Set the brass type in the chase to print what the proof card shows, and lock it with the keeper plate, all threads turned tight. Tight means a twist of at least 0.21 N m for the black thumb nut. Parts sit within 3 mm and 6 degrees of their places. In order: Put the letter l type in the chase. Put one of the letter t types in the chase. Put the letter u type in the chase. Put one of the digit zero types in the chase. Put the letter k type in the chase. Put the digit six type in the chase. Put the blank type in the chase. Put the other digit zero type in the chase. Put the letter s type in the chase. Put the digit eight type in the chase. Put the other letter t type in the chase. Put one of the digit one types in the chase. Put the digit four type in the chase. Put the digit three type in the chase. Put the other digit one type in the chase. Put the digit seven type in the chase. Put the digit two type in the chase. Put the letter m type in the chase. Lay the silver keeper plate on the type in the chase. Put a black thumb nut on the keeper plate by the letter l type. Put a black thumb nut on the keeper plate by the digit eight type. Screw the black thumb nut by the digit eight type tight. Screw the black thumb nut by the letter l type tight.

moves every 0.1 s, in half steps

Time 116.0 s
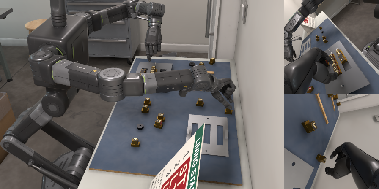C533 R577682504561577481531500595018t515524624i516569626m507544575r490540566l479539560e466640479 L501672593500600501518499598017t515475624i515430626m507457574r490460566l478460559e478641684

hold
R498508508498490499500
R500520513498480499500
R499530511
R498528504500496500500
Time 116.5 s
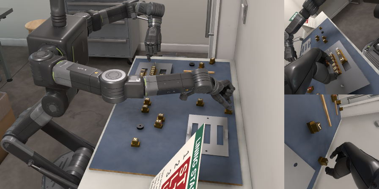C533 R577686506563576485522500598018t515524624i516569626m507544575r490540566l479539560e467644481 L501672593500600501518500598017t515475624i515430626m507457574r490460566l478460559e478641684

R497520501
R498508499t500503500i500496500
Rt500505500i500494500 L497496501
R497500501t500505500i500494500
Rt500505500i500494500
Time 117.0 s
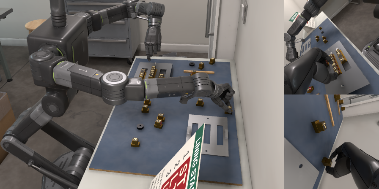C533 R577689506563576485522500598011t515528624i516564626m507544575r490540566l479539560e468646482 L501672593500600500518500598017t515475624i515430626m507457574r490460566l478460559e478641684

Rt499504500i500493500
Rt500499500i501493500
Rt500499500i501493500
Rt501505498i501495498m500500499
Rt501512497i501493497m500500497r500500498l500500498
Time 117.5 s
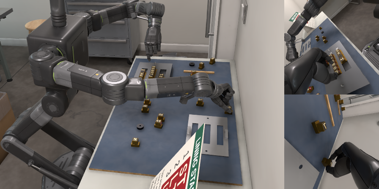C533 R577690506563576486522500598008t515528625i516558627m507544574r490540566l479539560e468646482 L501672593500600500518500598017t515475624i515430626m507457574r490460566l478460559e478641684

Rt501516496i501490495r500500497
Rt501514497m500500497l501500497
Rt501512497i502488496m500500497r500500497
Rm500500497r500500497l501500498
Rm500500497l500500498
Rm500500497r500500497l500500498
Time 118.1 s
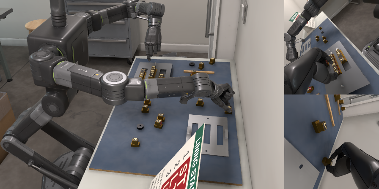C533 R577690506563576485522500598005t515531624i516559626m507544569r490540561l479540555e468646482 L501672593500600501518500598017t515475624i515430626m507457574r490460566l478460559e478641684

hold
Rm500500497r500501497l500501498
hold
R496492500m500500497r500501498l500501498
R496488500
R487486500
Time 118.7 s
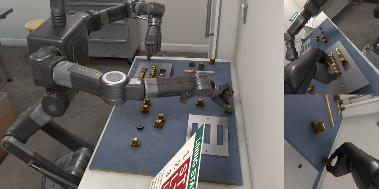C533 R577689506563576485522500598005t515531624i516559626m507544564r490541557l479541552e468645481 L501672593500600501518500598017t515475624i515430626m507457574r490460566l478460559e478641684

R476490503m500501498r499501499l500501499
R466494504e478486461
R460496506e478484461
R463498505r500502499
R472500505
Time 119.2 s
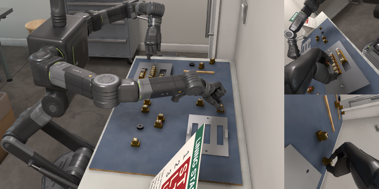C533 R570688507563576485522501598006t515531624i516559626m507545562r490542556l478542551e462642472 L501672593500600500518500598017t515475624i515430626m507457574r490460566l478460559e478641684

R485506503
R495506502
R497504501
hold
hold
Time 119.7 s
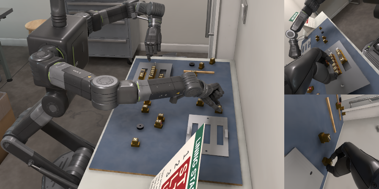C533 R568690508563576485522500598006t515531624i516559626m507545562r490543556l478542551e461643470 L501672593500600501518500598017t515475624i515430626m507457574r490460566l478460559e478641684

hold
Rt501506498i501494498
Rt501500500i500499500
Rt500499500i500501500
Rt500499500i500502500
Rt500498500i500502500
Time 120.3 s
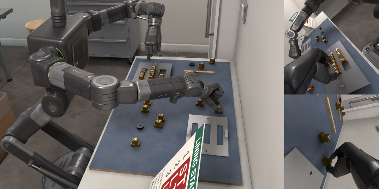C533 R568690508563576485522500598009t516529624i516561626m507545562r490543556l478542551e461643470 L501672593500600501518500598017t515475624i515430626m507457574r490460566l478460559e478641684

Rt500497500i500503500
Rt499493500i499509500m500499504r500498503l500498502
Rt499495500r500497504l501498503
Rt500498500i500505500m499499508r500498507l501498506
Ri500501500
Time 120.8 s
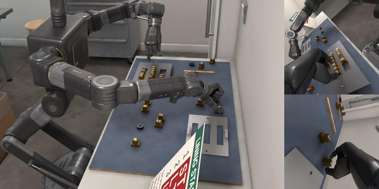C533 R568689508563576485522500598018t515523624i515569626m507544567r490540560l479540555e461643470 L501672593500600501518500598017t515475624i515430626m507457574r490460566l478460559e478641684

Rt500501500m500500506r500499503
Rm500499503r500500502l500500502
Rm500500502r500500502l500500502
R498496499m500500502r500500502
R498490499r500500502 L506498501500494500500
R497480501 L520498504500480500500
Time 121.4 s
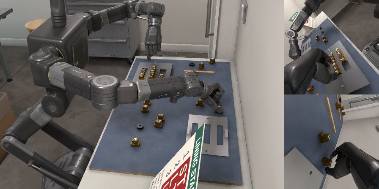C533 R568689508563576485522500598017t515524624i515569626m506543574r490540565l479539559e461642470 L501672593500600501517500599017t515475624i515430626m507457574r490460566l478460559e478641684

R497470501 L543498512500458500500
R497462501 L567498518500436500500
R497466501501506503500 L584498521500420500500e489486512
R499480502502516505500 L594498524499412497500e496484503
R501494503502534508500e505456512 L598496526499410497500e506484494
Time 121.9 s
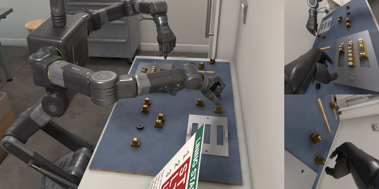C533 R568682508560578483527500596017t515524624i515569626m506543574r490540566l479539559e461637470 L520672597499600500459500591017t515475624i515430626m507457574r490460566l478460559e476639687

R503496504505552512500 L594498524501412498500e512482486
R502494505508562514500 L592496523501414498500e523486474
R500494504510566515500 L589496521501416498500e531490464
R502498501513568514500 L587498520501416498500e536490454
R504492500516574513500e522470555 L591496520501414498500e540484442
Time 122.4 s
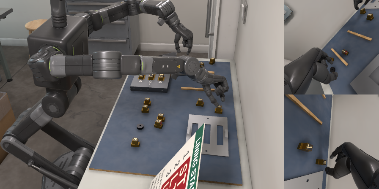C533 R568682508535586463573501569017t515524624i515569626m506543574r490540566l479539559e464620481 L545672603499600499407499536017t515475624i515430626m507457574r490460566l478460559e482636680

R503494499519578511500e523498549 L597496523501410498500e545484429
R501498498520578509500 L599498522503408499500e550486411
R501496498519576506500 L596500520504408497500e547488400
R501496498519572503500e524522545 L590516519504414497500e546500391
R501496498518566501500 L581530519501422498500e539508387
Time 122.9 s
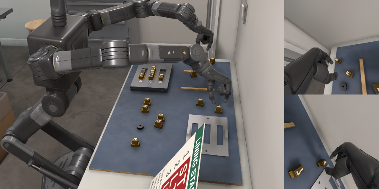C533 R568681508503594466600500507017t515524624i515569626m506543574r490540566l479539559e470620493 L571673610500600499410499457017t515475624i515430626m507457574r490460566l478460559e493633657

R497502496516552500500 L560544515503440499500
R498496499510536499500 L541542509503456499500l501501501
R496498500504518500500 L519532503501476498500
R496498500501506498500 L504510500
hold
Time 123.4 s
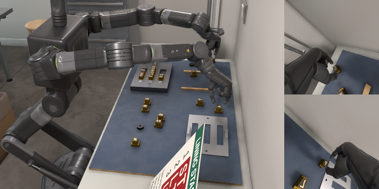C533 R568682508494597474598500478017t515524624i515569626m506543574r490540566l479539559e472623498 L581682612500600499429499429017t515475624i515430626m507457574r490460566l479461560e497636641

R496498500500500500500
R497498501
hold
hold
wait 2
R496496498 L496496498
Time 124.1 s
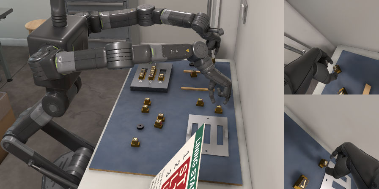C533 R568682508494597474598500478017t515524624i515569626m506543574r490540566l479539559e472623498 L581682612500600499429500430017t515475624i515430626m507457574r490460566l479461560e497637641

hold
R496498498
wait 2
R499510497500504500500
R502522496500508500500e507532508
R501528498500508500500e508538507
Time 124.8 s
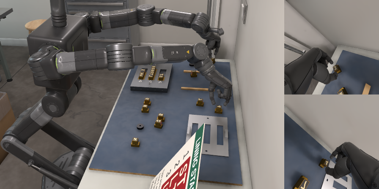C533 R568685507494597475597500476017t515524624i515569626m506543574r490540566l479539559e473626499 L581682612500600499429500430017t515475624i515430626m507457574r490460566l479461560e497637640

R499526497e504526505
R496518498
R496510500t500503500i500495500
Rt500505500i500493500
Rt500505500i500493500
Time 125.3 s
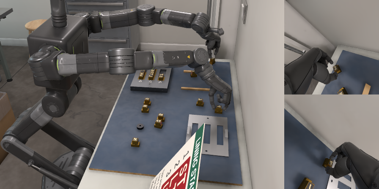C533 R568689507493597475597500474015t515525624i515567626m506543574r490540566l479539559e474629499 L581682612500600499429500430017t515475624i515430626m507457574r490460566l479461560e497637641

Rt500505500i500492500
Rt500505500i501493500
R496498498t500499500
Rt500505499i501493498
Rt501509497i502490496m500500497r500500497l500500498
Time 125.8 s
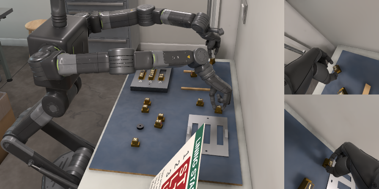C533 R568689507493597475597500474009t515528625i516560627m506543574r490540566l479539559e474629499 L581682612500600499429500430017t515475624i515430626m507457574r490460566l479461560e497637640

Rt501514496i502488495l501500497
Rm500500497r500500497
Rt501514497i501487496m500500497r500500497l501501497
Rt501513497m500500497r500500497
Ri502487496m500500497l500500498
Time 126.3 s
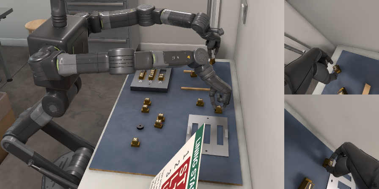C533 R568689507493597475596500474007t515530625i516559626m507544569r490540561l479540555e474629499 L581682612500600499429500430017t515475624i515430626m507457574r490460566l479461560e497637640

Rm500500497r500500497l500500498
hold
Rm500500497r500501497l500501498
R497486501
R497472501m500500497l500501498
R498452499
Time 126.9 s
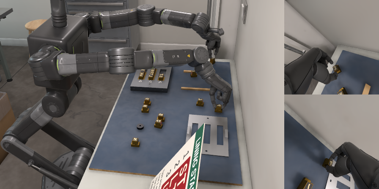C533 R568687507493597475596500474007t515530625i516559626m507544565r490541557l479541552e474628499 L581682612500600499429500430017t515475624i515430626m507457574r490460566l479461560e497637640

R496444500500498500500m500501498r500501499l500501499
R487444511502486501500
R476454523502470501500
R463470539504448502500r499501499e475474445
R451488553503428504500e469482435
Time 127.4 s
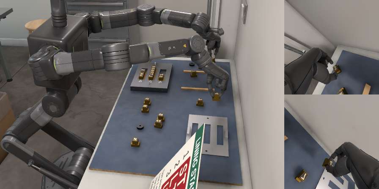C533 R565676512498597475600501495008t515530625i516559626m507545563r490542556l478542551e469620491 L581682612500600499429500429017t515475624i515430626m507457574r490460566l479461560e497636641

R445496563502416505500e472500439
R440500568503410506500e477514446
R442498569503410506500
R439496570501408507500
R439500570499408506500
